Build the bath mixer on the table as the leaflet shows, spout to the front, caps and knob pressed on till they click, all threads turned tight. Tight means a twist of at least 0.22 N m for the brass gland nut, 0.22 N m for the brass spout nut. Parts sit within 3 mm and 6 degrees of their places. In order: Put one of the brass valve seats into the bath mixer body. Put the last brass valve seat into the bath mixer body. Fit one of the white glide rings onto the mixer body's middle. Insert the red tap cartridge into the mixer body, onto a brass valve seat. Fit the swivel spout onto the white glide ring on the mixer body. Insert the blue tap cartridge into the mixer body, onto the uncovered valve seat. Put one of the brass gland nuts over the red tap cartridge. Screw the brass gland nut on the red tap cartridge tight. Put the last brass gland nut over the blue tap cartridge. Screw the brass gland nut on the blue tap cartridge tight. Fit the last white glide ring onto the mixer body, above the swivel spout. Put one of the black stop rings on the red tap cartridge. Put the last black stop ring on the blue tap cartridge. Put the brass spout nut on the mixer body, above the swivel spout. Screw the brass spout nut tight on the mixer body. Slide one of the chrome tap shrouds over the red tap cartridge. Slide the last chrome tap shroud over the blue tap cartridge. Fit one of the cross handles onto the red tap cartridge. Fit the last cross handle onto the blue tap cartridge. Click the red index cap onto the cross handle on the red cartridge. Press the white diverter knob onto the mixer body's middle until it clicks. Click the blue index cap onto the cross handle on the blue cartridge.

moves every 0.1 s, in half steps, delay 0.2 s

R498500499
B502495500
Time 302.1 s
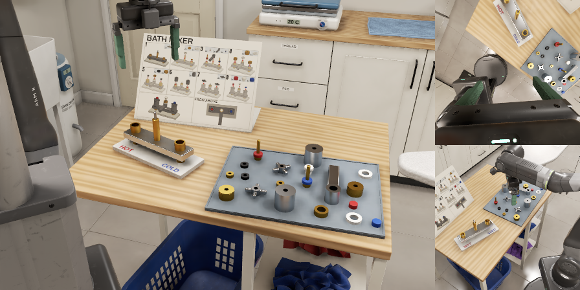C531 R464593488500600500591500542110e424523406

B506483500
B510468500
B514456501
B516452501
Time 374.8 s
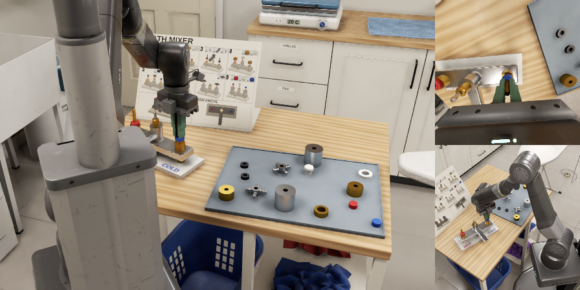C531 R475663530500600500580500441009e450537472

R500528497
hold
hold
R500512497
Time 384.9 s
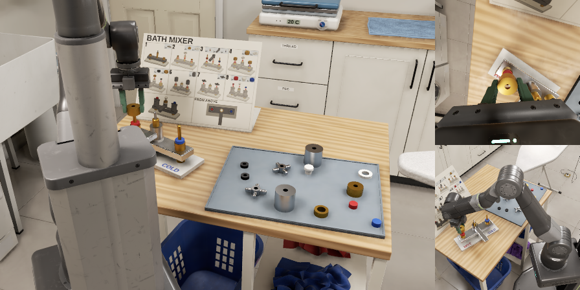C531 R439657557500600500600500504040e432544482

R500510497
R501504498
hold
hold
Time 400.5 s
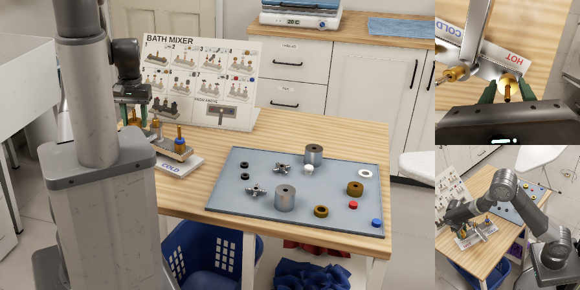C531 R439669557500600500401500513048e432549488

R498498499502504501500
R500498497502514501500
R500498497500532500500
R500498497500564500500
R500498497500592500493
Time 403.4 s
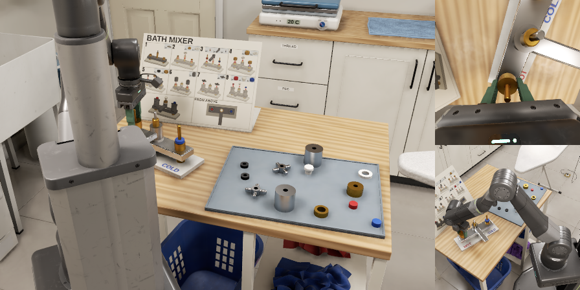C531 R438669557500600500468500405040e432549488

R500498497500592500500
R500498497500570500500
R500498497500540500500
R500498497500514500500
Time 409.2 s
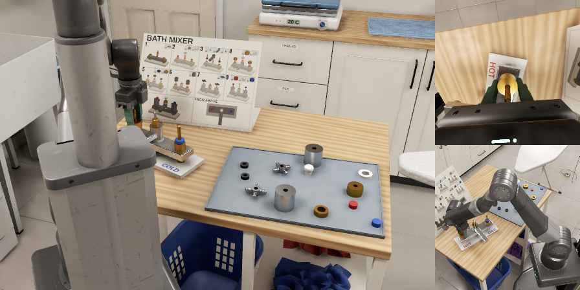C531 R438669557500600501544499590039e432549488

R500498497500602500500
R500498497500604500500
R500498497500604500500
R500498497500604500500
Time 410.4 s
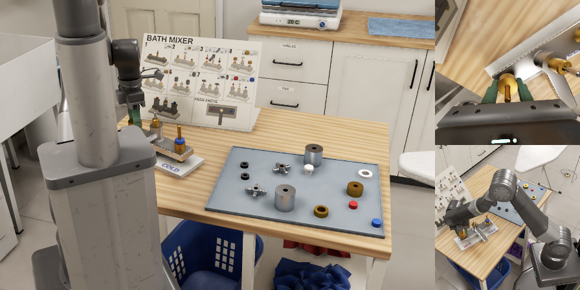C531 R439670557500600500534500406039e432549488

R500498497502538501500
hold
hold
hold
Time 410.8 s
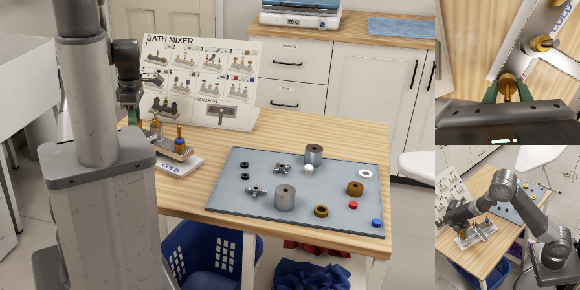C531 R439670557500600500494500400039e432549488

R500498497500520500500
R500498497500536500500
R500498497500526500500
hold
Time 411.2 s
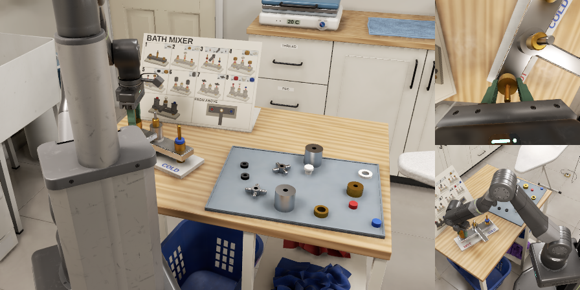C531 R439670557500600500484500401039e432549488

hold
R500498497500520500500
R500498497500534500500
R500498497500526500500
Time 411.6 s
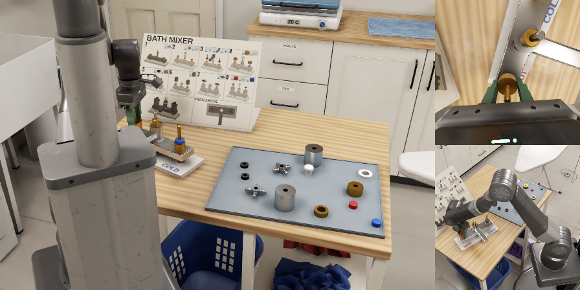C531 R439670557500600500476500403039e432549488

hold
hold
R500498497500506500517
hold
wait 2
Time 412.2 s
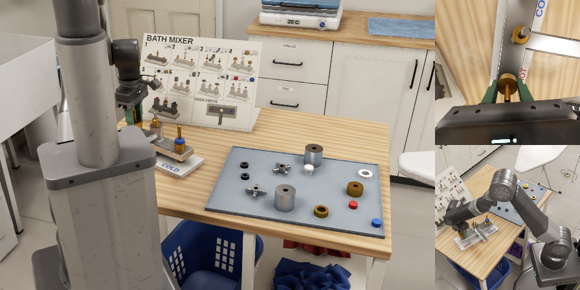C531 R439670557500600500463500407039e432549488

hold
hold
hold
hold
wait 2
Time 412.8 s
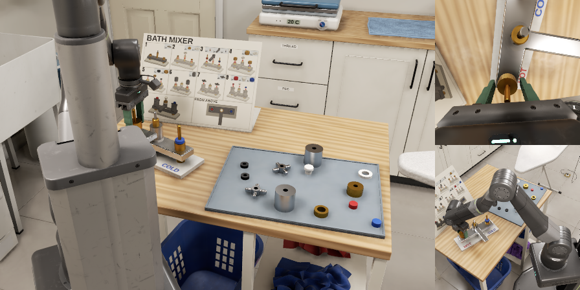C531 R439670557500600500462500407056e432549488

R498494499
R498472499
R500446497
R501424498
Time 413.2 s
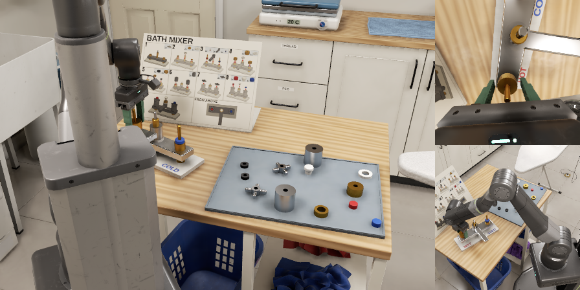C531 R438669557500600500461500408056e432549488

R507414495500496500500
R526424485500490500500
R550440477500484500500
R574460468500480500500
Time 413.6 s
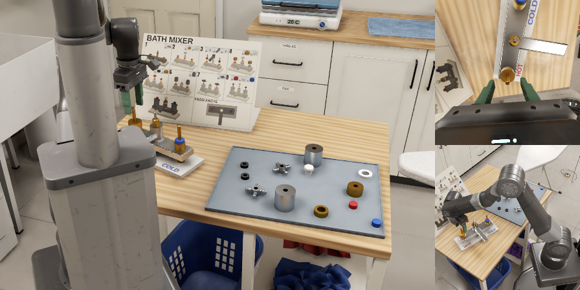C531 R440652556500600500463500407056e433543481

R590478461500476500500
R597490456500476500500
R600496456501476498500
R598500454501476498500
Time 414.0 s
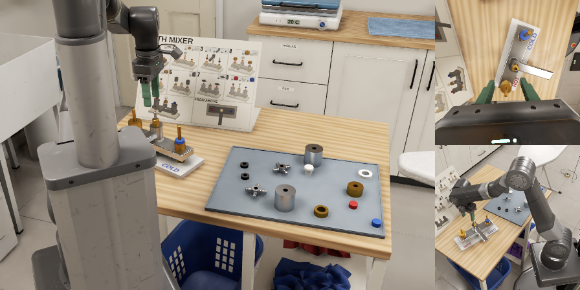C531 R457645549499600500479500402056e440538473

R598502454498476499500
R598506457498478499500
R597510456500478500500
R597510456500476500500
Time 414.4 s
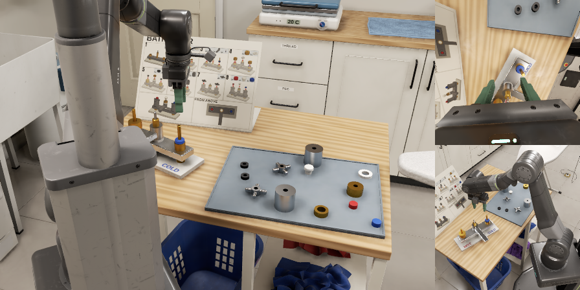C531 R479646540500600500497500400056e449535469

R597510456500476497500
R597512456500476497500
R597514456500476500500
R598514457500476500500
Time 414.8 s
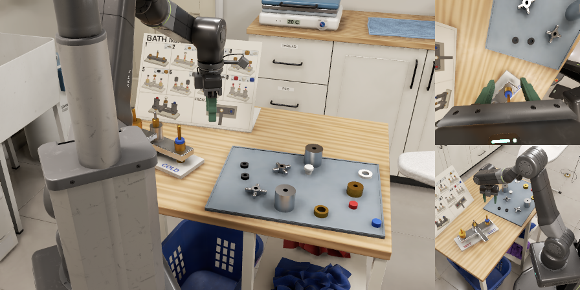C531 R500648531500600500514500401056e458536467

R597516459501476498500
R596516457500476497500
R596516457498478499500
R596518457500478500500
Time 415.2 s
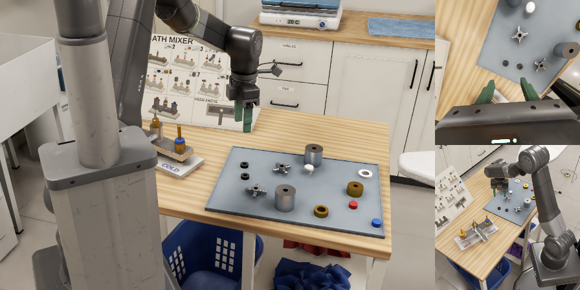C531 R522652522499600501532501405056e469538467

R596520457501476498500
R596520457500476497500
R594520459498476499500
R594522459500476500500
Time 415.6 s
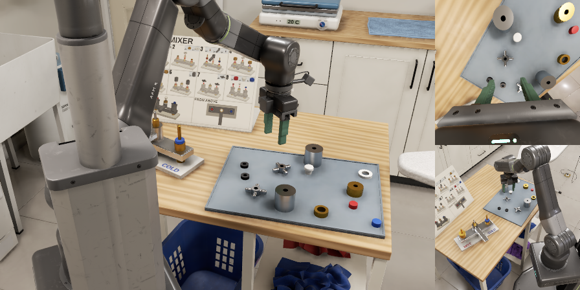C531 R543656513500600501548501412056e482543467

R596522457501476498500
R596524457500478497500
R594526459498478499500
R593528460500476500500
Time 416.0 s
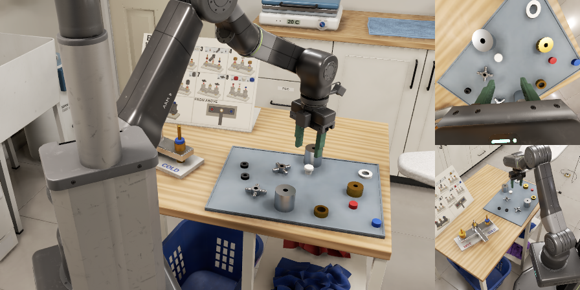C531 R564661504500600500563501423056e495550466

R592530462501476498500
R584534466501478498500
R570536470498482499500
R544534482498488499500
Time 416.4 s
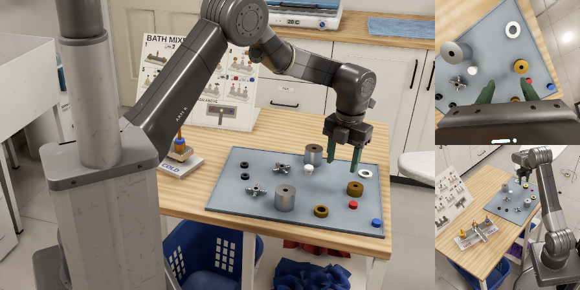C531 R585668495500600500576501435056e509561465

R518530491
R501516498501500498500
R498504499
hold
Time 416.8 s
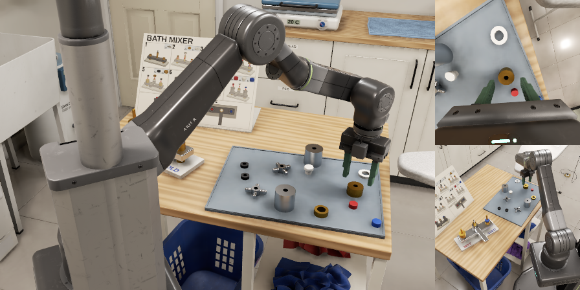C531 R594675492499600500581500441056e518570465

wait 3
R496498502
R495498503
hold
hold
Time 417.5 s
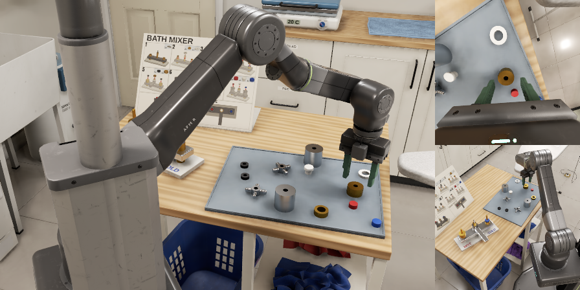C531 R594676492500600500580500440056e518570465

hold
R499520502
R497540503
R497544503
R497536500
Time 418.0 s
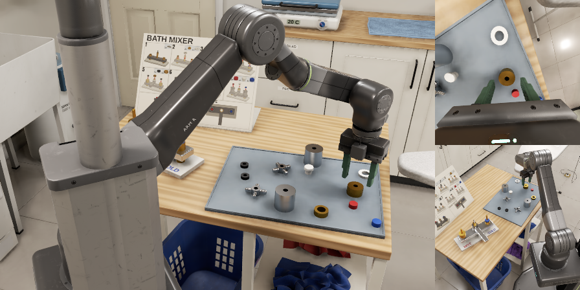C531 R593677492500600500580500440056e518571465

R497520500
hold
hold
hold
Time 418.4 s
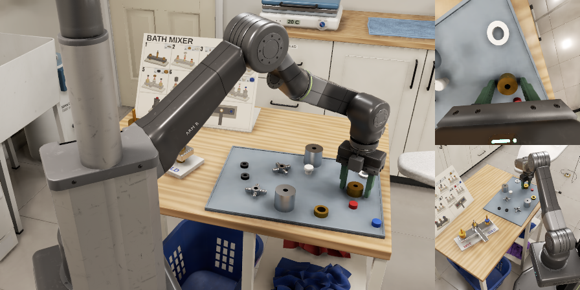C531 R593685493500600500580500440056e520575467

R498500499500500500474
hold
hold
hold
R497498500
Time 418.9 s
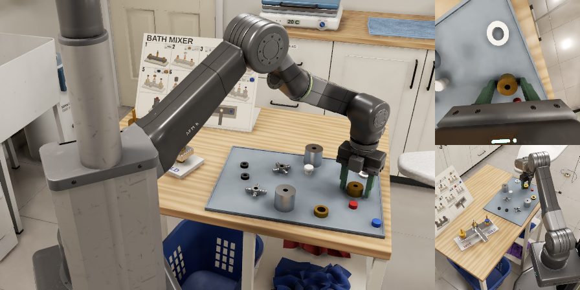C531 R593685493500600500580500440056e520575467

hold
R494486501
R490464502500498500500
R471444510500494500500
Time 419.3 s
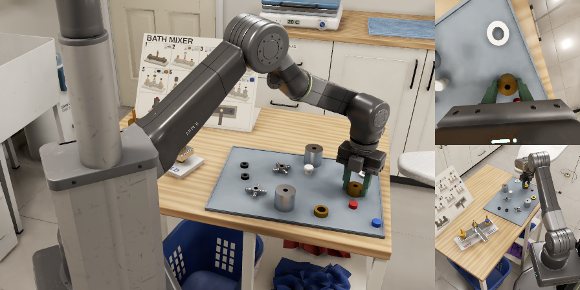C531 R593685493500600500580500440039e520575467

R444436521500492500500
R420440527500492500500
R408450530500492500500
R403458531500490500500
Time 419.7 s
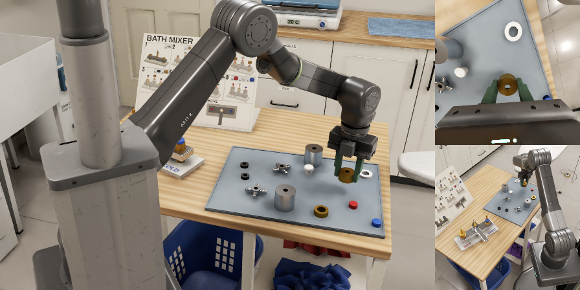C531 R585674496500600500583500444039e514566466

R402460533500490500500
R402464533500490500500
R401466532499492502500
R399468533499492502500
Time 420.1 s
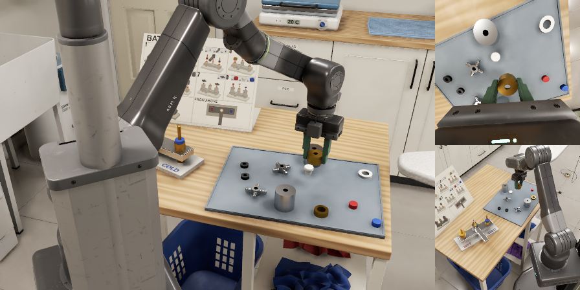C531 R564665503501600500587500450039e499553467

R399470533500490500500
R399472530500490500500
R399472530502490501500
R398472532502490501500
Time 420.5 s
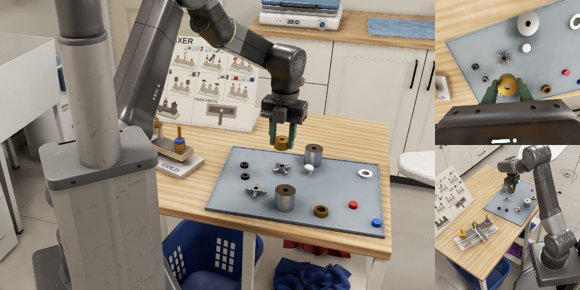C531 R542658510501600500590499456039e484544466

R398474532499492502500
R398476529499492502500
R398478529502490501500
R398478529502490501500
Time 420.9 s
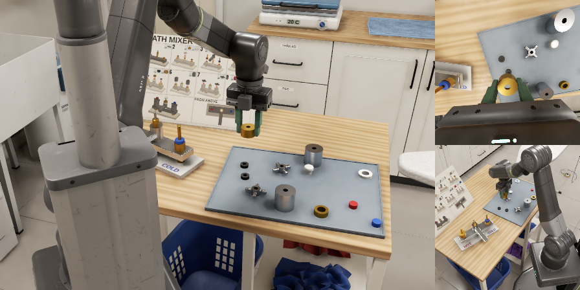C531 R520653517500600500593500462039e471538465

R396478531500490500500
R396482531500490500500
R396486528500492500500
R403492526500492503500
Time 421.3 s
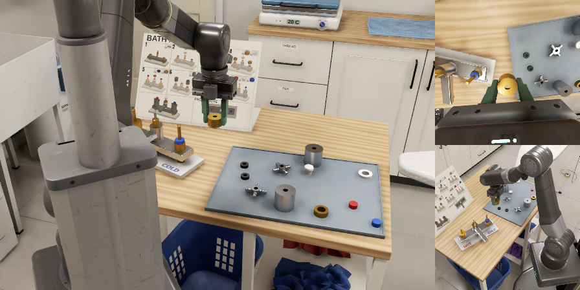C531 R497649524501600500595499470039e459534463

R411500522500492503500
R435512519
R464522509
R489520501
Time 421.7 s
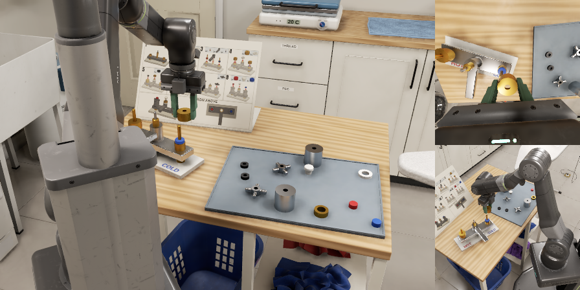C531 R477648530500600500597500475039e450532462

R498508499
R500500497
hold
hold
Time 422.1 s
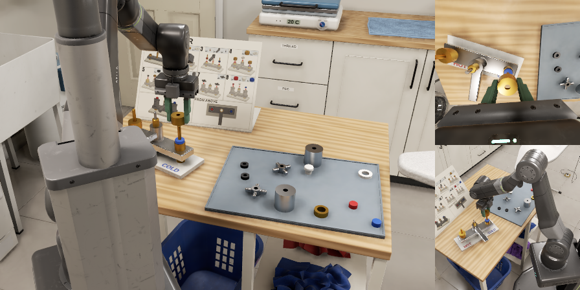C531 R475652531500600500597500475039e449533465

hold
R500498497
R501498496
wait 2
R500498497
hold
R500500497
R498512496
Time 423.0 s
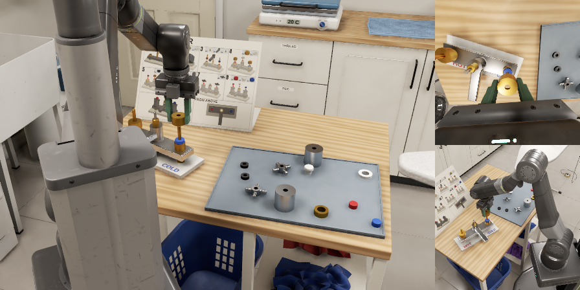C531 R475652530500600500597500475039e449533465

R498524496
R497526497
R498522499
R500516497
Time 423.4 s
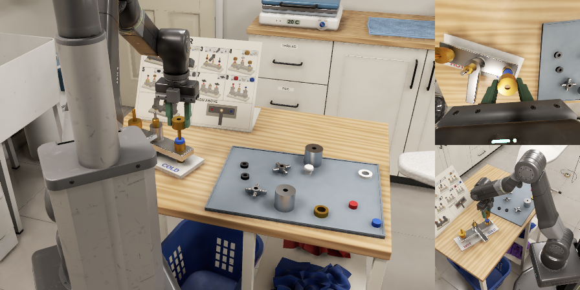C531 R475655530500600500597500475039e449534466

R500514497
R500512497
R498510499
hold
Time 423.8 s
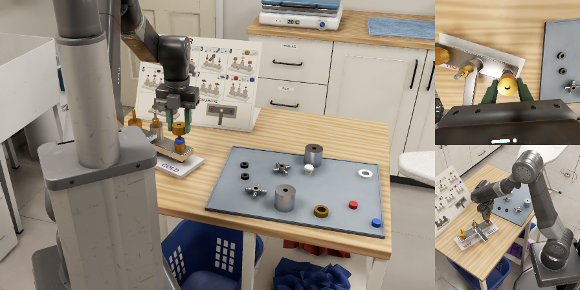C531 R475659530500600500597500475039e449536469

R498500496
hold
hold
R500516497
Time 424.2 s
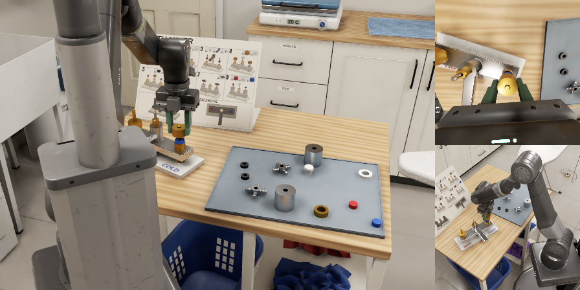C531 R475661530500600500597500475039e449536470

R500534497
R498538499
R498530499
R500514497
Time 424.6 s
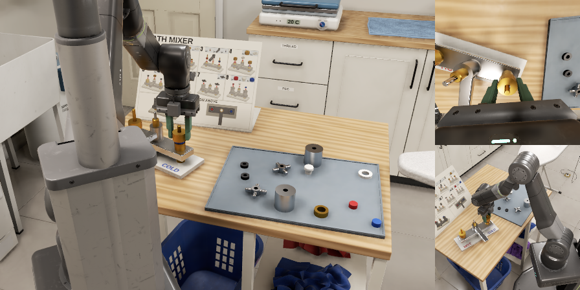C531 R475666530499600500597500475039e450538473

R500502497
R500500497501500498500
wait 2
R500500497501514498500
R500500497501536498500
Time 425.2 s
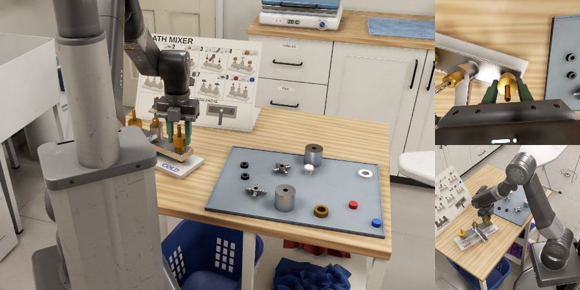C531 R475669530500600500597500475039e450539476

R500500497501566498500
R500500497501592498500
R500500497501604498500
R500500497500608500500
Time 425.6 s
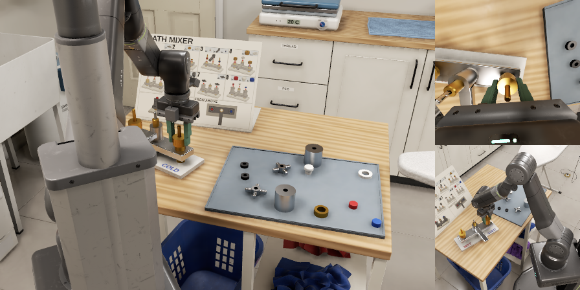C531 R475669530500600500587500450039e450539476

R500500497500608500500
R500500497500606500500
R500500497500606500500
R500500497500606500500
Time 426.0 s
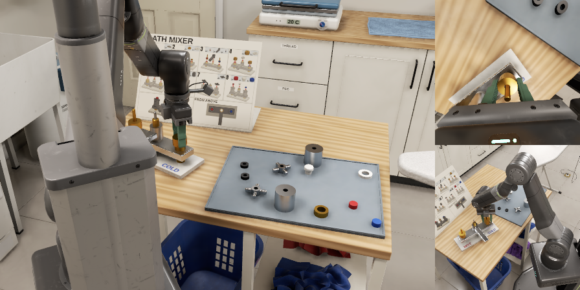C531 R475669530500600500526500403039e450539476

R500500497500606500500
R500500497500606500500
R500500497500606500500
R500500497500604500500
